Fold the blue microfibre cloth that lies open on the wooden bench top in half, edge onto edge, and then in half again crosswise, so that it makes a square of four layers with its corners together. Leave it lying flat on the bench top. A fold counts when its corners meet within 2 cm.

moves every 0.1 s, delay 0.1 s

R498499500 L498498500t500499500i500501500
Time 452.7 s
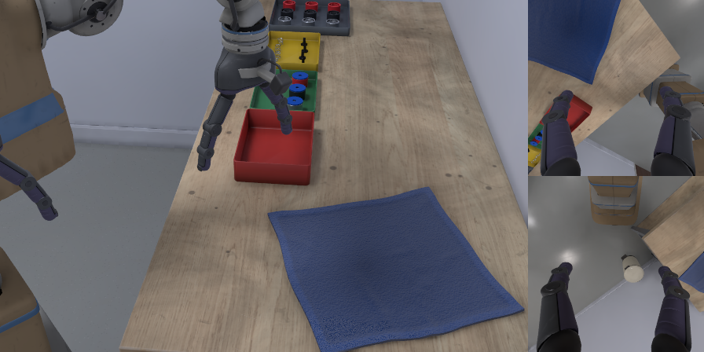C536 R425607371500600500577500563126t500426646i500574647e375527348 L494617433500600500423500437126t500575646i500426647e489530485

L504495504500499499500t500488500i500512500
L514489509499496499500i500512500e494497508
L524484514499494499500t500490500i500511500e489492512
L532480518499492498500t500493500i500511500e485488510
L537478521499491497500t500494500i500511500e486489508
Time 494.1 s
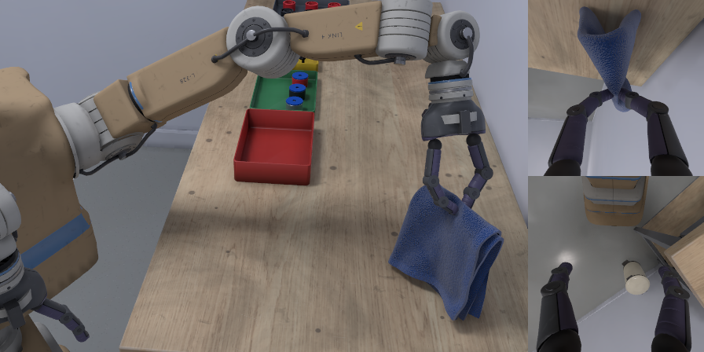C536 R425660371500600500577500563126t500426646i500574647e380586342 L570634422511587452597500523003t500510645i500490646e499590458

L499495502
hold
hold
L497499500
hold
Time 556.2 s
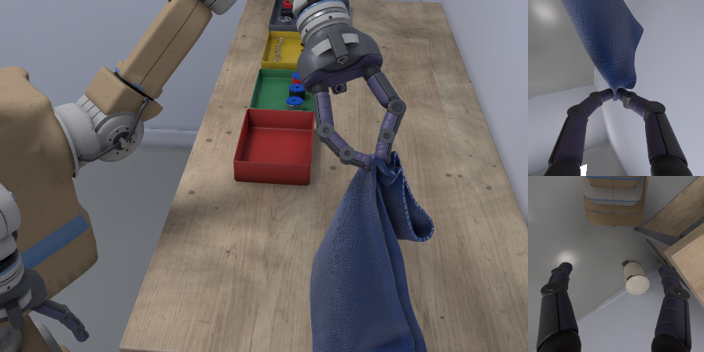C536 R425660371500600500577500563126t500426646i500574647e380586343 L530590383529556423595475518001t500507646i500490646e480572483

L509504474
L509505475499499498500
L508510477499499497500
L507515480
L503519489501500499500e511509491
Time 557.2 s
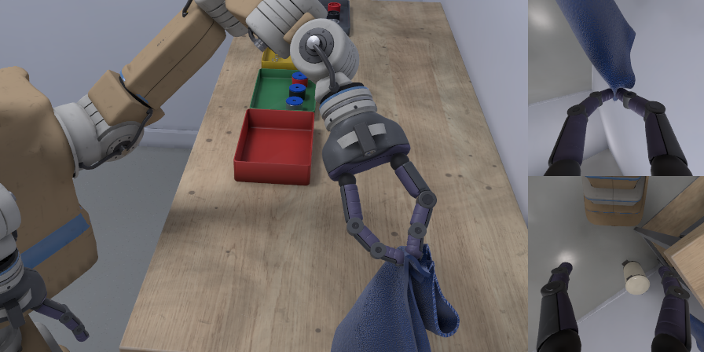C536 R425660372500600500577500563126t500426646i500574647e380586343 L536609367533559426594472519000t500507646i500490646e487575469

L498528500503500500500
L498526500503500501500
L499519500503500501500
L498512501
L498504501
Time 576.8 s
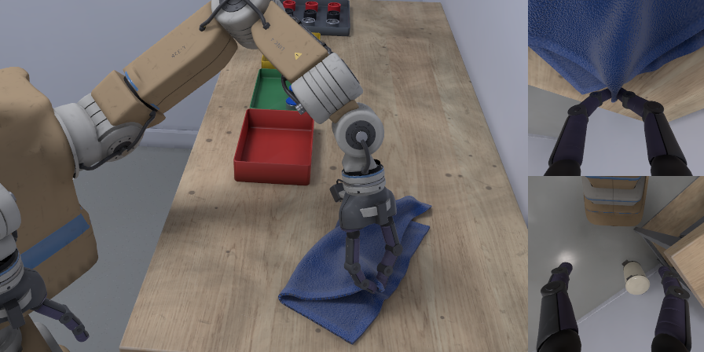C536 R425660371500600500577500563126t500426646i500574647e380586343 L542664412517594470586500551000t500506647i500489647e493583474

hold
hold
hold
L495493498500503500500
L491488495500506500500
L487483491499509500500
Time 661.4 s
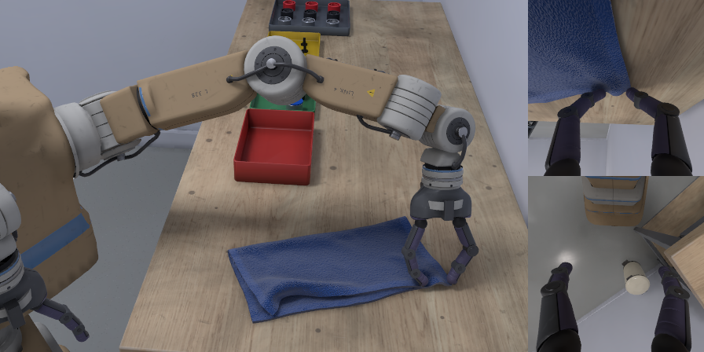C536 R425660371500600500577500563126t500426646i500574647e380586342 L568671421503593463600500507028t500522646i500478647e504601460

Lt500495500i500505500
Lt500495500i500505500
Lt500495500i500506500
Lt500495500
Lt500495500i500506500
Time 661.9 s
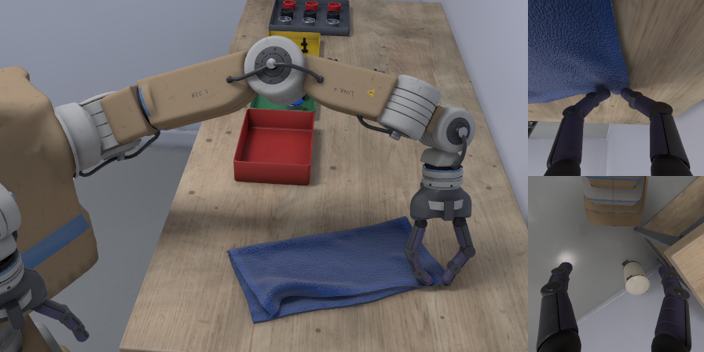C536 R425660371500600500577500563126t500426646i500574647e380586342 L568671421503593463600500507013t500514646i500485647e504601460

Lt500495500i500506499
Lt500495500i500506500
Lt500495500i500506500
Lt500495500i500506500
Lt500493499i500508499
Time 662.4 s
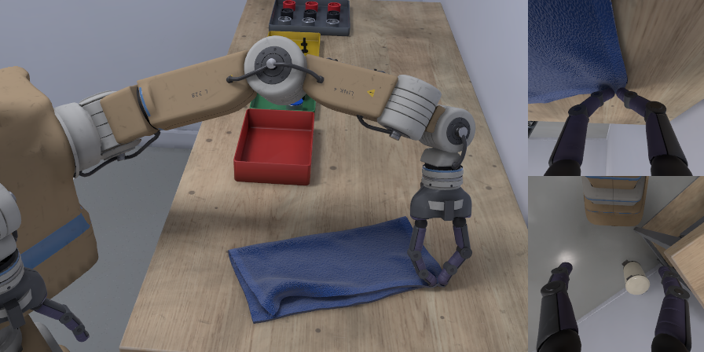C536 R425660371500600500577500563126t500426646i500574647e380586342 L568671421503593463600500507001t500509647i500491648e504601460

Lt500492496i500512494
Lt500479488i500531482
Lt500468479i500544467
Lt500465476i500547462
Lt500466477
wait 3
L498492501
L498485502499499500500
L497479504500498500500
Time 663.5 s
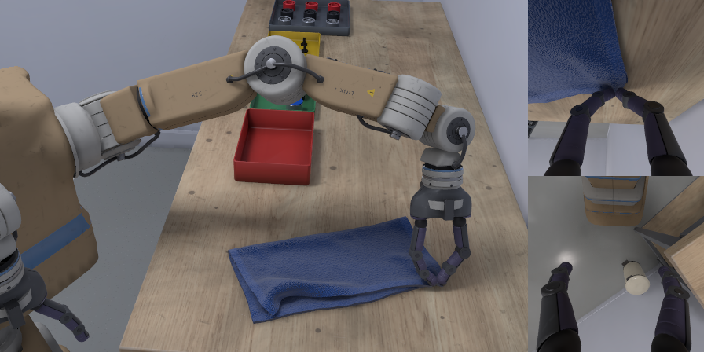C536 R425660371500600500577500563126t500426646i500574647e380586342 L568671421503593463600500507000t500507647i500492648e504601460

L496477506501498500500
L496479507501498500500
L496483506501498500500
L496490504
hold
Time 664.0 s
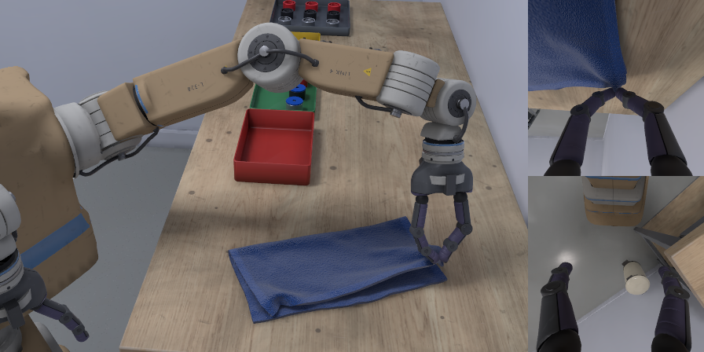C536 R425660371500600500577500563126t500426646i500574647e380586342 L568661424504593464599500511000t500507647i500492648e502596460

hold
hold
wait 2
L498498500500500499500
L497499500502499495500
L496500500503498491500
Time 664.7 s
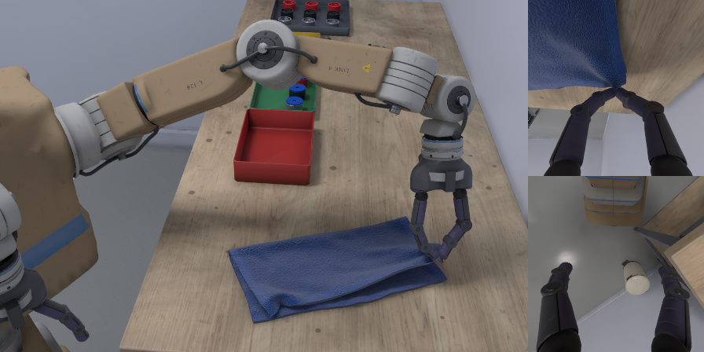C536 R425660371500600500577500563126t500426646i500574647e380586342 L567660425505593464599499512000t500507647i500492648e501595460

L494501499504497487500
L494502499505497485500
L495501498506497484500e495496520
L496502498506497484500
L496502499506497484500
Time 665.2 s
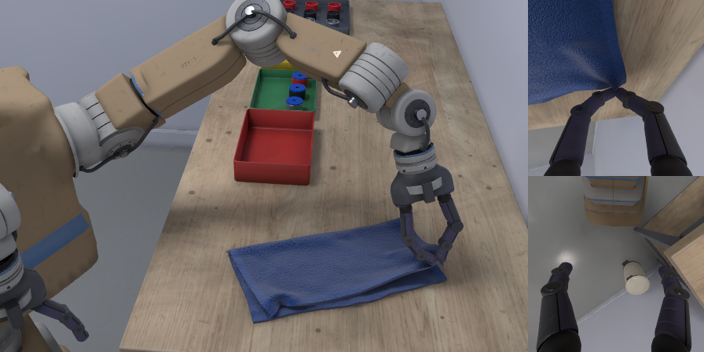C536 R425660372500600500577500563126t500426646i500574647e380586342 L566662424530592474595473515000t500506647i500492648e498590472

L495502499506497484500
L495502498506497484500
L496502498505497484500
L496502499504498485500
L496501499504498488500
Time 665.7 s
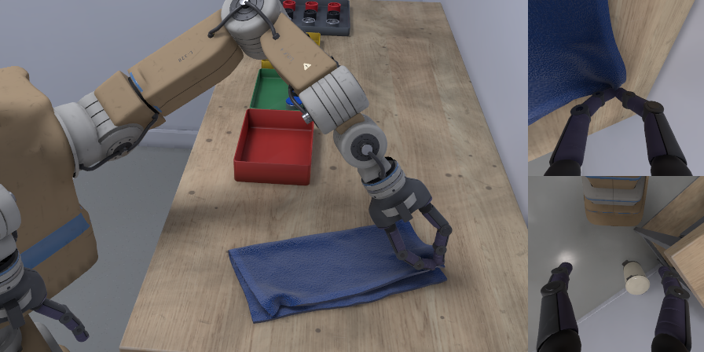C536 R425660371500600500577500563126t500426646i500574647e380586342 L565664423557581485582445516000t500506646i500493648e496588476

L497500500i500544464
Lt500470479
L499498501500500499500
Lt500477486i500535476
L498498500500500500500
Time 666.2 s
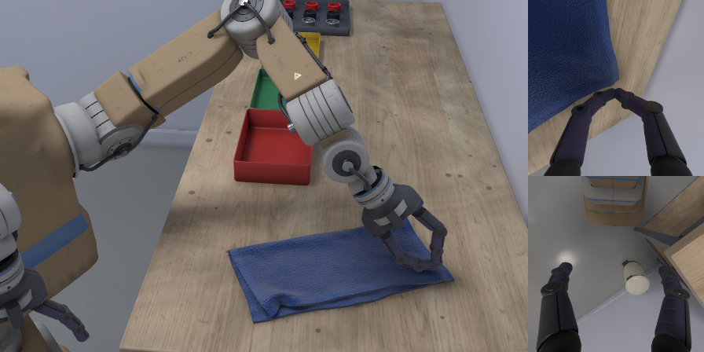C536 R425660372500600500577500563126t500426646i500574647e380586342 L565665423564576488577438515000t500504646i500495647e496587475

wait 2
Lt500482489i500529482
Lt500487492i500522487
Lt500492494i500515491
Lt500495497i500509495
Lt500500499i500503499
L494493501499499502500t500502499i500500499
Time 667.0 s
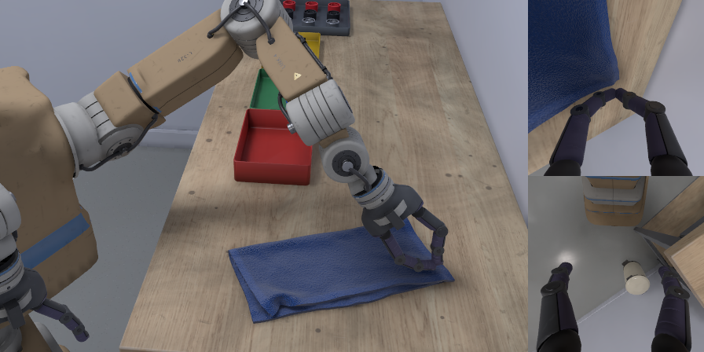C536 R425660371500600500577500563126t500426646i500574647e380586342 L565665423563576488577438515000t500506645i500494646e496587474

L486484502497497507500t500512500i500489500
L476479501495495511500t500521501i500478501
L467480499494493514500t500521501i500477501
L460485496493493515500
L456491493493493515500t500504500i500493500
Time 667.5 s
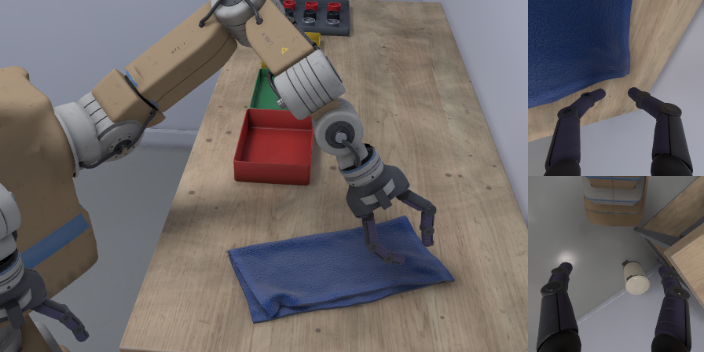C536 R425660372500600500577500563126t500426646i500574647e380586342 L554657423551585486585454526038t500529646i500474647e492583478

L453495491494493515500i500498500
L451496488495494515500t500499500
L451497487495494514500i500501500
L451498487494494514500t500499500
L451501486494494513500
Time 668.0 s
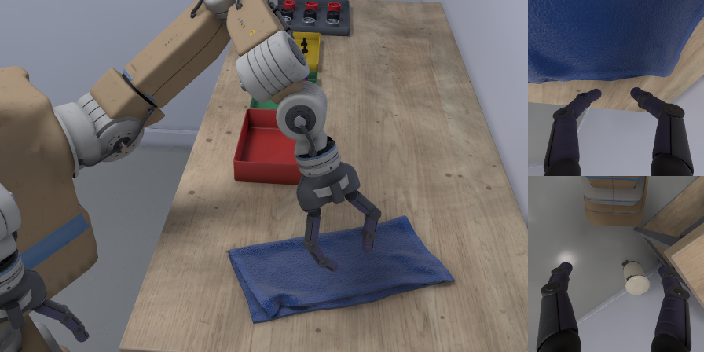C536 R425660371500600500577500563126t500426646i500574647e380586342 L529656417530593481589479541043t500530646i500470647e489580480

L452507486495495512500
L456511486496496510500t500499500i500501499
L463513488497497508500
L474510491497498506500
L487504496
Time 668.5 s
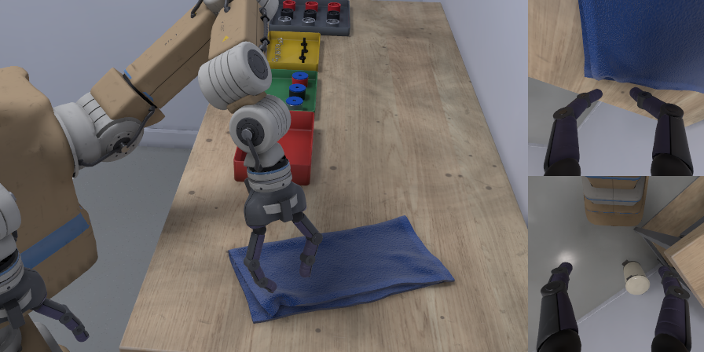C536 R425660371500600500577500563126t500426646i500574647e380586343 L507661410516596476587498549040t500529646i500472646e489581480

hold
L498499500
hold
L497500499500503500500t500495500i500504500
L495502497500509500500
L493504497500515500500t500495500i500504500
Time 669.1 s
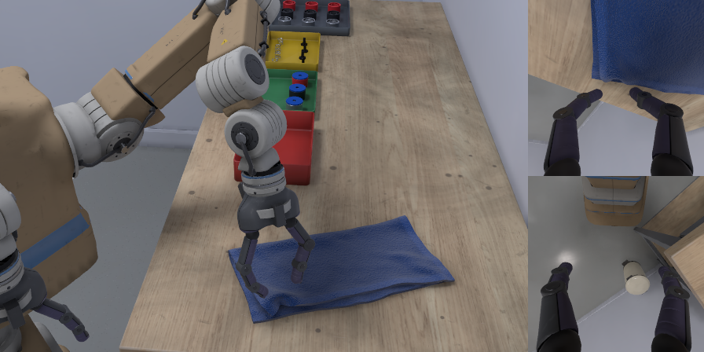C536 R425660371500600500577500563126t500426646i500574647e380586343 L505662409514596474588500548038t500527646i500472646e490582480

L493507497500517500500t500497500i500504500
L494510498500515500500t500492498i500511497
L495513499500511500500t500499500i500502500
L496514501500507500500t500492497i500512496
L497511502t500503501i500497502
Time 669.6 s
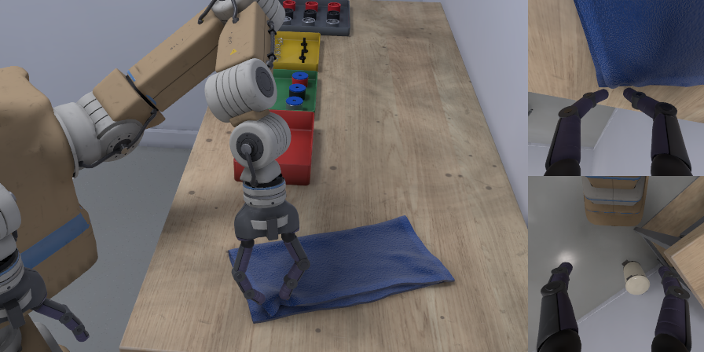C536 R425660372500600500577500563126t500426646i500574647e380586343 L503667407507596472597500524021t500519645i500482645e493585480

L498507502
L499502501
hold
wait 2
L498499500
Lt500495500i500505500
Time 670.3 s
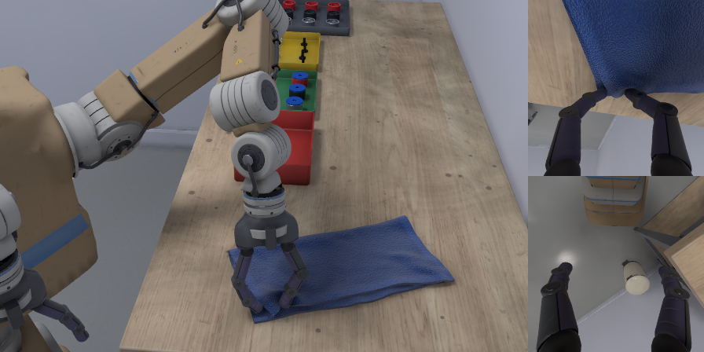C536 R425660371500600500577500563126t500426646i500574647e380586343 L502671408506596471598500521026t500521646i500479647e494587480

hold
Lt500495500i500506500
Lt500495500i500506500
Lt500495500i500506500
Lt500495500i500506500
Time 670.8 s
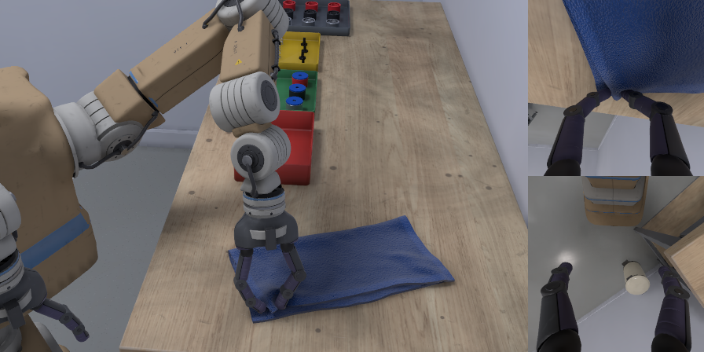C536 R425660372500600500577500563126t500426646i500574647e380586343 L502671408506596471598500521012t500514646i500486647e494587480

Lt500495500i500506500
Lt500495500i500506500
Lt500494500i500507499
Lt500493499i500508499
Lt500497498i500505498
